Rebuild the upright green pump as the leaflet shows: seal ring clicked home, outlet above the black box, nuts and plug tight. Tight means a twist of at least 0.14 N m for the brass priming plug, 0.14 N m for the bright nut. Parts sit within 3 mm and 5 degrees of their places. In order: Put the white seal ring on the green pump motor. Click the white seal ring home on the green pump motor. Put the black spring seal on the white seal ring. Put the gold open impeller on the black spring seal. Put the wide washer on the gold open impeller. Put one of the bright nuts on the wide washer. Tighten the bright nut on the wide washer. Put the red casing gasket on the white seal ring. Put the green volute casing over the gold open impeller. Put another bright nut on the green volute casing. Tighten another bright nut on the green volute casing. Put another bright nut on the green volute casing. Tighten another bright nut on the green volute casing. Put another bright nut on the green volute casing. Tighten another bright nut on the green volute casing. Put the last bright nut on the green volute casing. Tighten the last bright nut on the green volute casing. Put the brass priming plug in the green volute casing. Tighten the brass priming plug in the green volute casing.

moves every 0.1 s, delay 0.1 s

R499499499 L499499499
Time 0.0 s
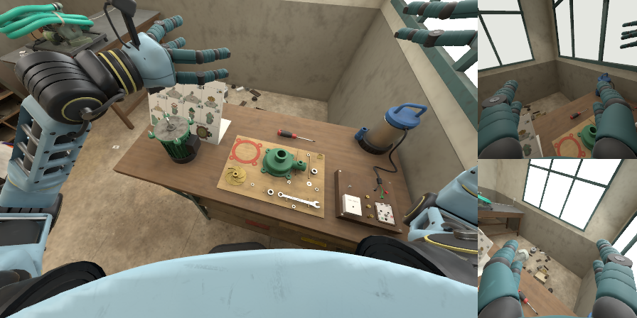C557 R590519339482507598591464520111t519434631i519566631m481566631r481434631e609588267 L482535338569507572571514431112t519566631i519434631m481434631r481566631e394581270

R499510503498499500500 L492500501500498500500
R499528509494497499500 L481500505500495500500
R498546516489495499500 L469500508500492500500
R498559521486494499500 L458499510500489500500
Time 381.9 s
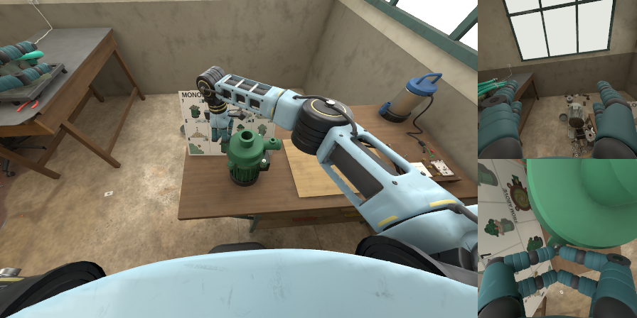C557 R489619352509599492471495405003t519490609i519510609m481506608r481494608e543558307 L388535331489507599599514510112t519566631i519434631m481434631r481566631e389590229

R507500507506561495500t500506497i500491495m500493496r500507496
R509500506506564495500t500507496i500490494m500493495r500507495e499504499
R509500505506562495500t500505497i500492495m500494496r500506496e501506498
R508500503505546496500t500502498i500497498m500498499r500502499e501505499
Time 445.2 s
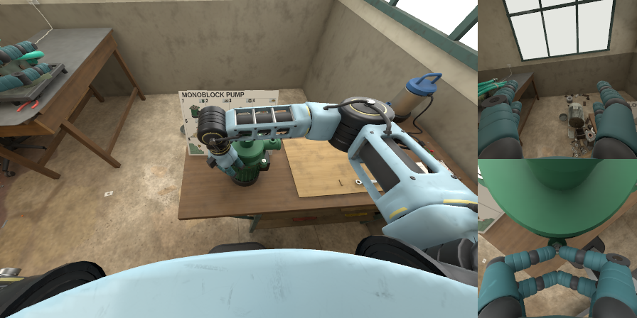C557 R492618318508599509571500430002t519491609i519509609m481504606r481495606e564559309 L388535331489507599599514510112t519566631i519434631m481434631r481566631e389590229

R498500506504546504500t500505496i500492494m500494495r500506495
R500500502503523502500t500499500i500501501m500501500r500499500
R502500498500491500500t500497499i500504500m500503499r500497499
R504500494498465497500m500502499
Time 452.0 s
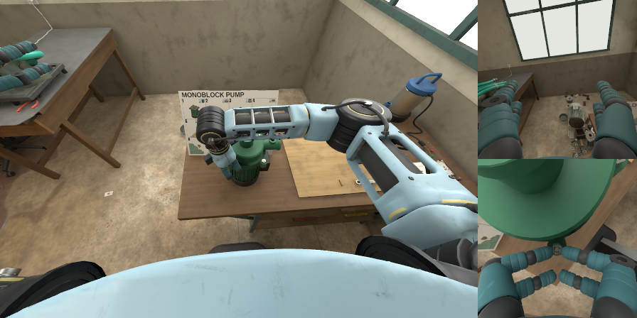C557 R492619318508599509571501430009t519487609i519513609m481510609r481490608e563559309 L388535331489507599599514510112t519566631i519434631m481434631r481566631e389590229

R510499494495438494500t500505500i500495500m500495500r500504501
R508499496496455496500m500495501r500504501
Rt500505500i500495500m500495500r500505500
R503500499499489499500t500501500i500499500m500500499r500500499
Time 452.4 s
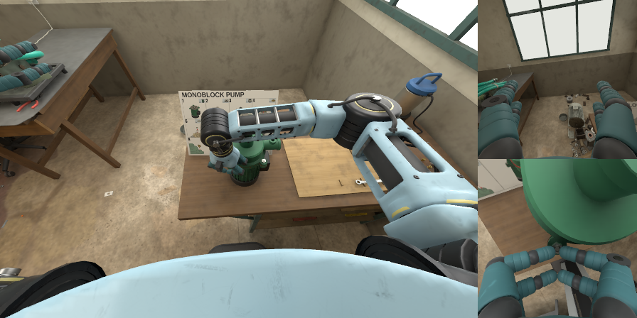C557 R494618317508599509597494475003t519490610i519510610m481507609r481492609e565557309 L388535331489507599599514510112t519566631i519434631m481434631r481566631e389590229

R501501499500499500500t500507494i500489491m500491492r500509492
R498501500501519502500t500512488i500481480m500483482r500517482
R495501502503539504500t500516483i500476472m500479476r500521476
R493501503504554505500m500480478r500520478
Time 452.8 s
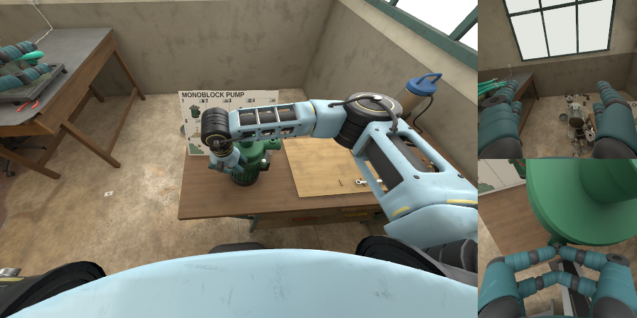C557 R493618317508599509594495465002t519491609i519510610m481504606r481495606e565558309 L388535331489507599599514510112t519566631i519434631m481434631r481566631e389590229

R493500505505562506500
R494500507505565506500t500517483m500481479e493512498
R495500507506562506500t500514488i500480481m500484485r500516485e493512498
R498500506504546504500t500505497i500492495m500494496r500506496e496510498
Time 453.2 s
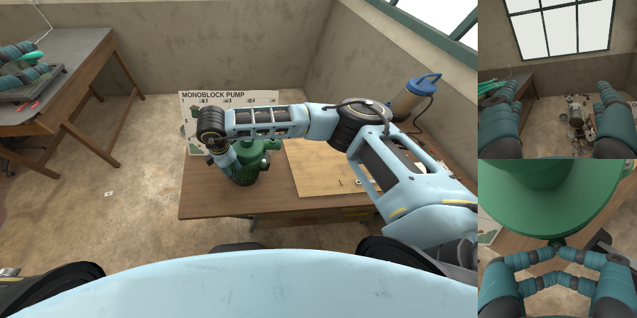C557 R491619319509599509551503414002t519490609i519509609m481504606r481495606e563561309 L388535331489507599599514510112t519566631i519434631m481434631r481566631e389590229

R500500503503524503500t500499500i500501500m500501500r500499500
R502500498500492500500t500497499i500504500m500503499r500497499
R504501494498465497500m500502499r500498499
R506500492496446495500t500498500
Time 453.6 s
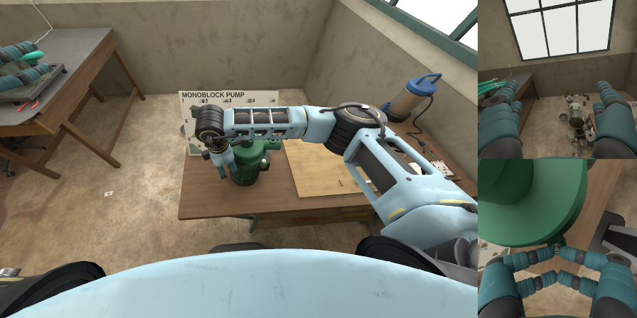C557 R491619319508599509545505411007t519488609i519512609m481507607r481492607e563562308 L388535331489507599599514510112t519566631i519434631m481434631r481566631e389591229

R508500491495438494500i500501500m500503501r500497501
R509499492494436494500m500504502r500497502
R510499493494438494500t500505500i500495500m500497502r500503502
R508499496496455496500m500497502r500503502
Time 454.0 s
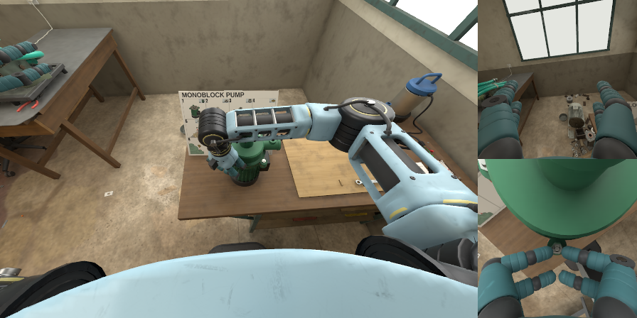C557 R493619317509599509591496459007t519488609i519512609m481509608r481490608e565559309 L388535331489507599599514510112t519566631i519434631m481434631r481566631e389591229

Rt500505500i500495500m500496501r500504501
R503500498499489499500t500501499i500499499m500501500r500499500
R502501499500499500500t500506494i500489491m500491492r500509492
R499501500501518502500t500512488i500481481m500483482r500517482
